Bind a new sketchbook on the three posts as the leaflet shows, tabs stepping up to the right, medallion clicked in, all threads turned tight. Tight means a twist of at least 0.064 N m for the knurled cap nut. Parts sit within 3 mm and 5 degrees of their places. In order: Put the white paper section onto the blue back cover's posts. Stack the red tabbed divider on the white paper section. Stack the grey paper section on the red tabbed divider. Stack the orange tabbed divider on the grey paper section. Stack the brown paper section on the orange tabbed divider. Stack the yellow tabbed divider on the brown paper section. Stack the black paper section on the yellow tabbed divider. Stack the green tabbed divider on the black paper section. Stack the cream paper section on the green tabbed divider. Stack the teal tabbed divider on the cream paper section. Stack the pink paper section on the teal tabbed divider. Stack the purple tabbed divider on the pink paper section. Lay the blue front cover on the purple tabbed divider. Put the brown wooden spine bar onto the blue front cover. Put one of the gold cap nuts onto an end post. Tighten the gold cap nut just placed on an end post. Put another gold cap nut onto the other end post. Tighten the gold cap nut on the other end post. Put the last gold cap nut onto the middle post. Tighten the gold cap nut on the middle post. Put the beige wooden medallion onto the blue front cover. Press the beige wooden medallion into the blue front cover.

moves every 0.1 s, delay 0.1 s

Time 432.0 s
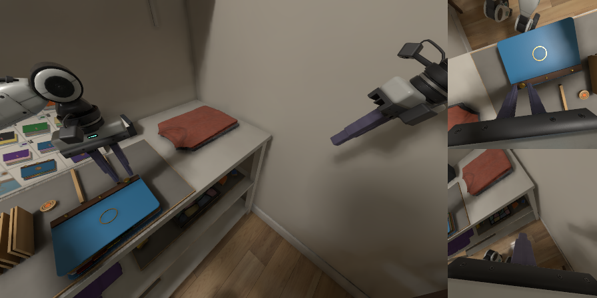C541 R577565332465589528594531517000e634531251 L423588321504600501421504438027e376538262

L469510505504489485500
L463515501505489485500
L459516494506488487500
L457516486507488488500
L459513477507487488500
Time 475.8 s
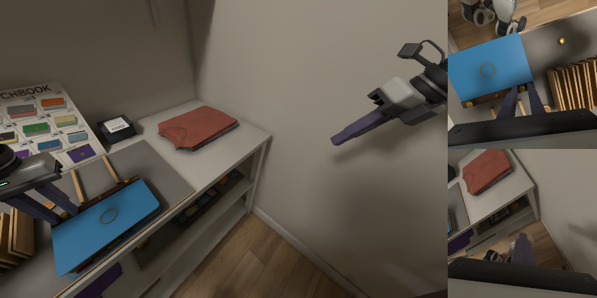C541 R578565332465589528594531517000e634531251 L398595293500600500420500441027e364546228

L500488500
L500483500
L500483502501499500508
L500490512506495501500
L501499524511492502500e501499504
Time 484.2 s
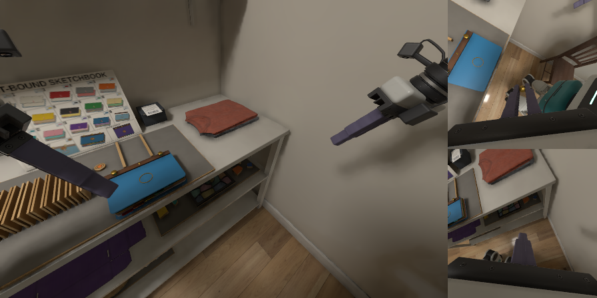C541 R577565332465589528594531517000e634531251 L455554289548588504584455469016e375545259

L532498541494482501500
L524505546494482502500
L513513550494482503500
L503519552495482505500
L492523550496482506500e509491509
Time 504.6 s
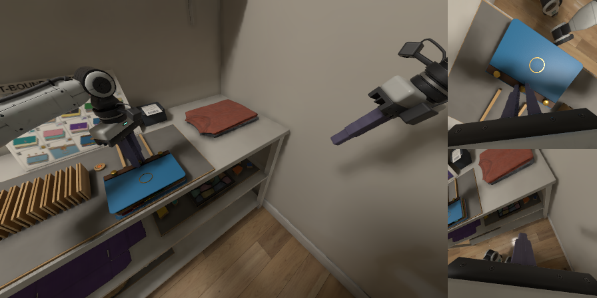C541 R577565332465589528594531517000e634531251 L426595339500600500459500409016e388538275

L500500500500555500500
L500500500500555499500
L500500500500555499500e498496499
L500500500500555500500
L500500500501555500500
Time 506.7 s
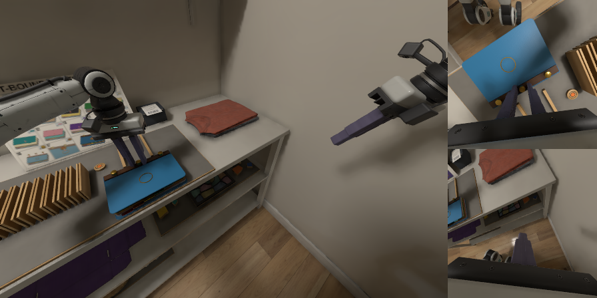C541 R577565332465589528594531517000e634531251 L426595339500600500411500454027e387538275

L500500500500445500500e499499499
L500500500499445500500
L500500500499445500500
L500501500500445500500
L500500500500445501500e500500500
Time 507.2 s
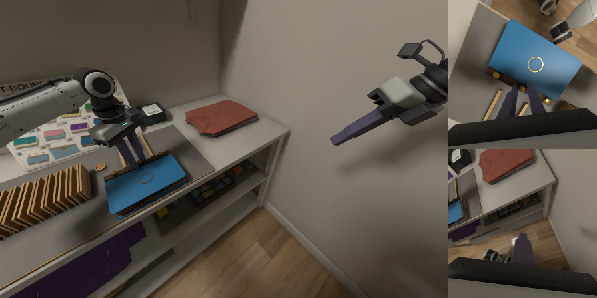C541 R577565332465589528594531517000e634531251 L426595339501600500494500400027e387539275

L500500500500444500500
L500500500500445500500
L499500500499445500500e500498500
L500499500499445500500
L501499500500445500500
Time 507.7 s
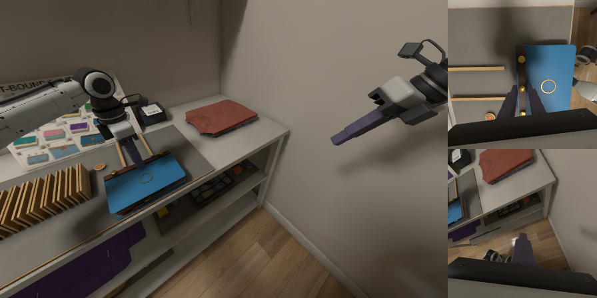C541 R577565332465589528594531517000e634531251 L426595339500600500584500445027e388539275

L500501500500445500500
L500500500500445500500e500501500
L500500500500445500500
L500500500500445500500
L500501500500445500500e499499499
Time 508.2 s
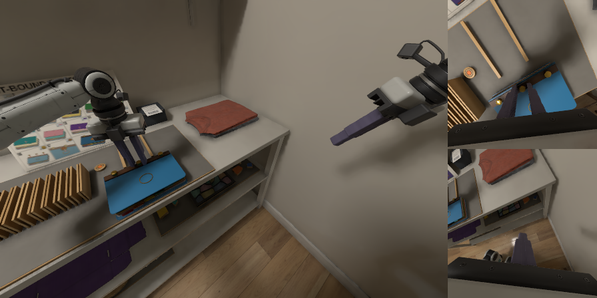C541 R577565332465589528594531517000e634531251 L426595339500600500589500545027e388540275

L500500500500445500500
L500499500500445500500
L500500500500445499500
L500501500500444499500e499501499
L500500500500444500500
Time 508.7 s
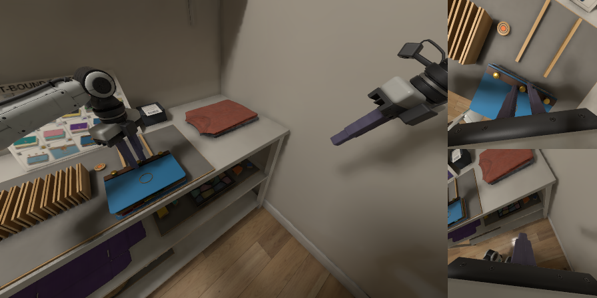C541 R577565332465589528594531517000e634530251 L426595339500600500506500600027e388540275

L500500500500445500500
L500500500500449500500e499499499
L500500500500468500500
L500499500500489500500
hold
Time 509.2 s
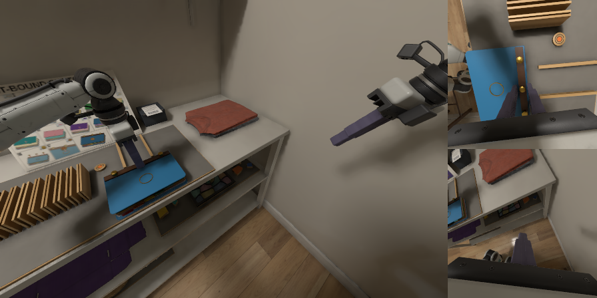C541 R577565332465589528594531517000e634531251 L426595339500600500432500573027e388540275

hold
L500500500500500500473
hold
hold
hold
hold
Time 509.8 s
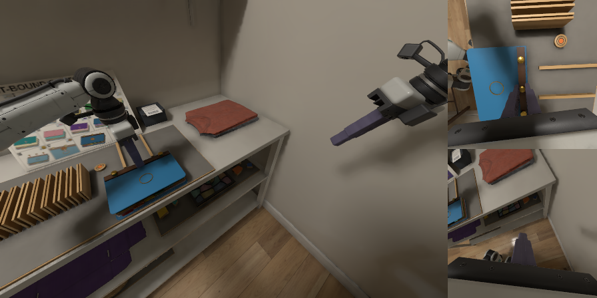C541 R577565332465589528594531517000e634531251 L426595339500600500432500573016e388540275

hold
L500501500500513500500
L500501500500535500500
L500501500500550500500
L500501500500554500500
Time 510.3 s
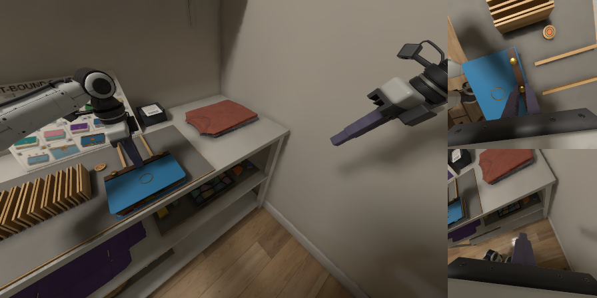C541 R577565332465589528594531517000e634531251 L426595339500600500470500595016e388541275

L500501500500555500500e499497499
L500501500500555500500
L500501500500555500500
L500501500500555500500
L500501500500555500500
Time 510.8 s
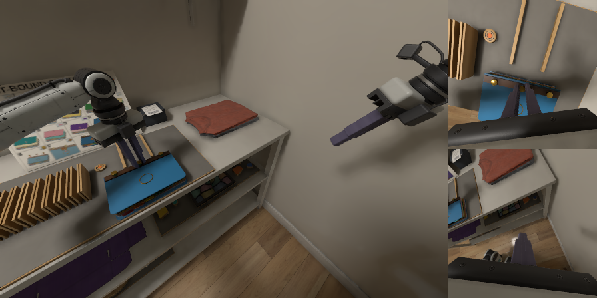C541 R577565332465589528594531517000e634531251 L426595339500600500567500574016e388540275

L500501500500556500500e499498499
L500501500500556500500
L500501500500555500500
L500501500500555500500
L500501500500555500500e499498499
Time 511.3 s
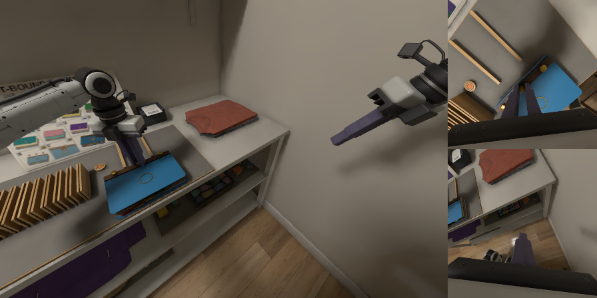C541 R577565332465589528594531517000e634531251 L426595339500600500598500478016e388540276

L500501500500555500500
L500501500500555500500
L500501500500555499500
L500501500500555499500e498498498
L500501500500555500500
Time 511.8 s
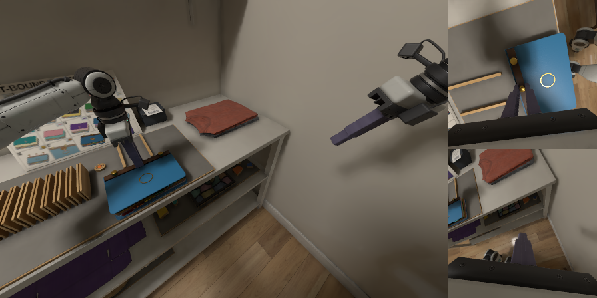C541 R577565332465589528594531517000e634531251 L426595339501600500531499405016e387539275

L500500500500555500500
L500500500500555500500
L500501500501555500500
L500501500501556500500e499497500
L500500500500556500500
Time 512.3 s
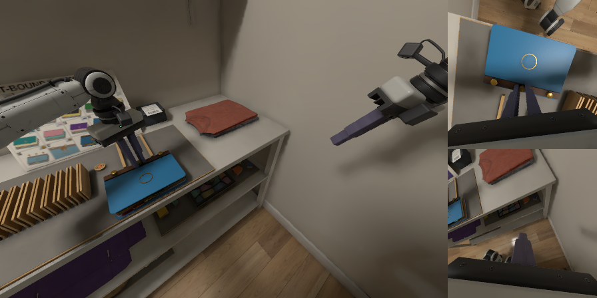C541 R577565332465589528594531517000e634531251 L426595339500600500433500426016e387538275

L500500500500555500500
L500501500500555499500
L500500500500555499500
L500500500500555500500e499498499
L500500500500543500500
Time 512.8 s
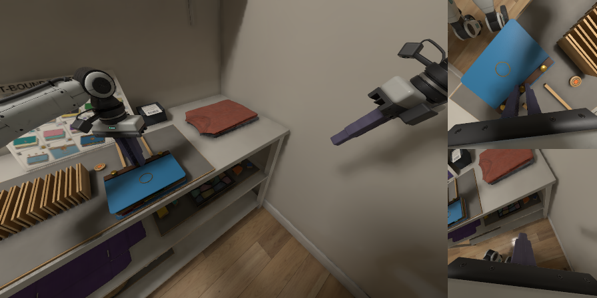C541 R577565332465589528594531517000e634531251 L426595339500600500402500521016e387538275

L500500500500520500500
L500500500500505500500
hold
hold
L500500500500499500511
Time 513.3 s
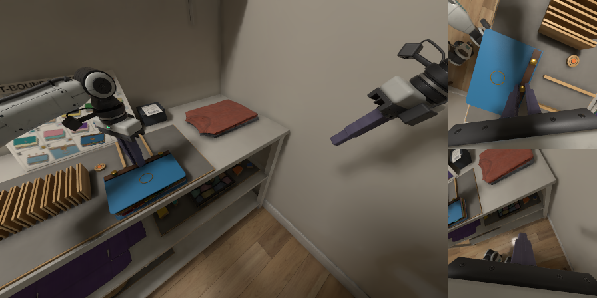C541 R577565332465589528594531517000e634531251 L426595339500600500408500538016e387538275

hold
L500500500500500500500
hold
hold
hold
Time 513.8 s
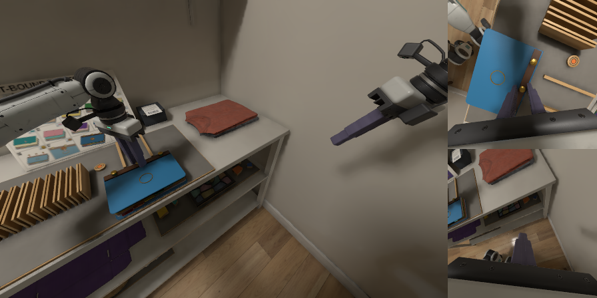C541 R577565332465589528594531517000e634531251 L426595339500600500408500538027e387538275

L500500500500488500500
L500500500500465500500
L500500500500450500500e499500499
L500500500500446500500
L500500500500445500500
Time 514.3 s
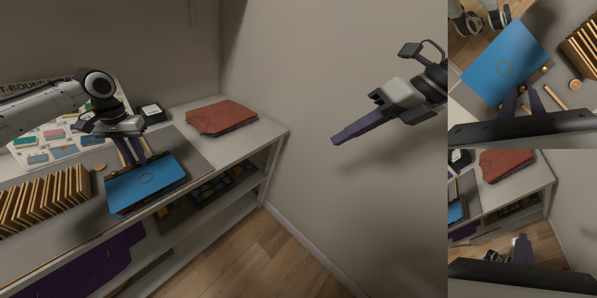C541 R577565332465589528594531517000e634531251 L426595339500600500403500474027e387538275

L500501500500445500500e500498501
L500500500500445500500
L500499500500445500500
L500500500499445500500
L500501500499445500500
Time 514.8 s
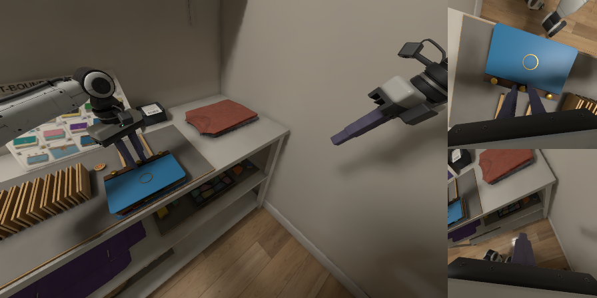C541 R577565332465589528594531517000e634531251 L426595339500600500474500404027e387539275

L500500500500444500500e499499499
L500500500500445500500
L500500500500445500500
L500501500499445500500
L500500500499445500500e500498500
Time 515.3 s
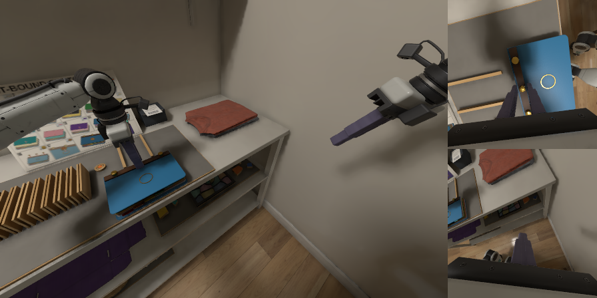C541 R577565332465589528594531517000e634531251 L426596339500600500570500429027e387540275

L500500500500445500500
L500499500500445500500
L500500500500445500500
L500500500500445500500
L500500500499445500500e500498500
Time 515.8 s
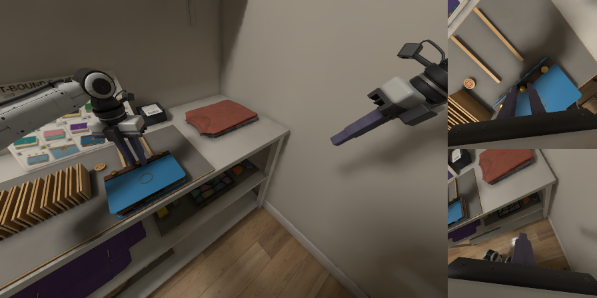C541 R577565332465589528594531517000e634531251 L426595339500600500597500525027e387540275

L500500500499445500500
L500500500500445500500
L500500500500445500500
L500500500500444500500
L500500500500445500500e499498499
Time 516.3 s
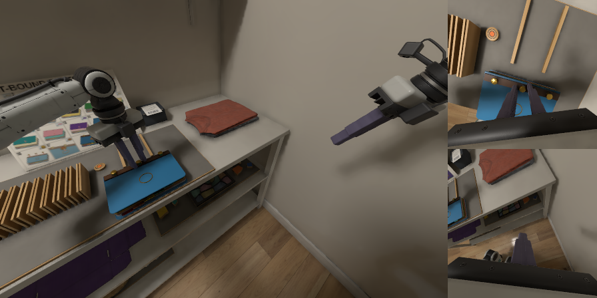C541 R577564332465589528594531517000e634531251 L426595339500600500526500596027e388540276

L500500500500445500500
L500500500500445500500
L500501499500445500500
L500500500500457500500
L500499500500479500500
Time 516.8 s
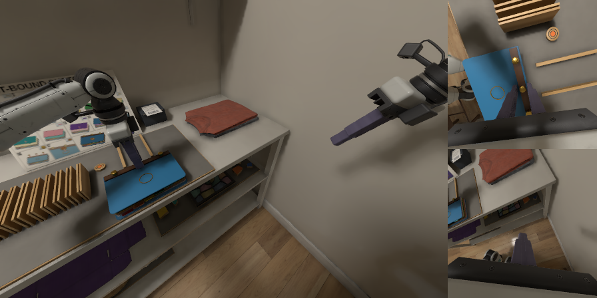C541 R577565332465589528594531517000e634531251 L426595339500600500435500576027e388541275

L500500500
hold
hold
L500500500500501500473
hold
hold
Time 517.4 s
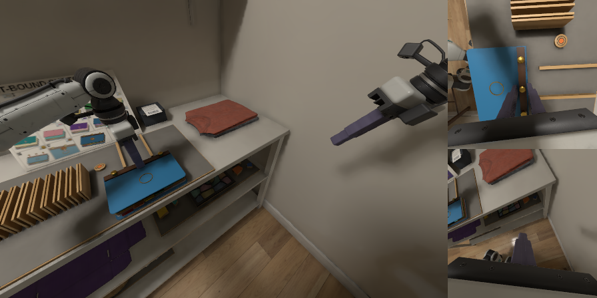C541 R577565332465589528594531517000e634531251 L426595339500600500432500574027e388541275

hold
hold
hold
L500500500500512500500
L500500500500534500500e499497499
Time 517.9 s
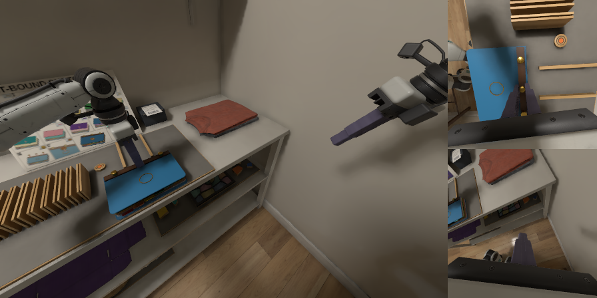C541 R577565332465589528594531517000e634531251 L426595339500600500434500575016e388541275

L500500500500549500500
L500500500500554500500
L500500500500555500500
L500500500500555499500e498497498
L500500500500554499500
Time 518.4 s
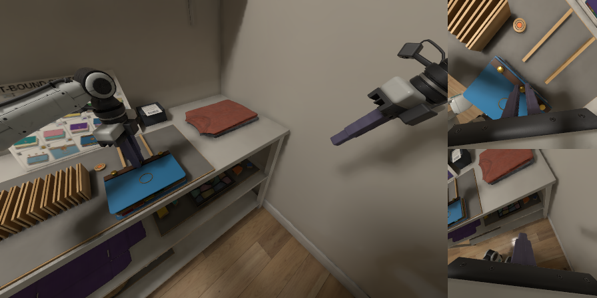C541 R577565332465589528594531517000e634531251 L426595339500600500521500598016e388540275

L500500500500554500500
L500500499500555500500
L500500499500555500500
L500500499500554500500e499497499
L500500499500554500500
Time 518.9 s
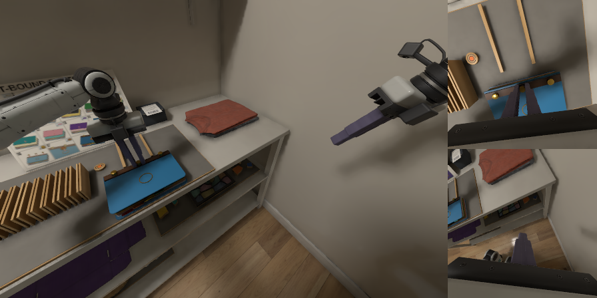C541 R577565332465589528594531517000e634531251 L426595339500600500595500532016e388539275

L500500499500555500500
L500500499500555500500
L500500499500555500500e499498499
L500500499500555500500
L499500499500554500500
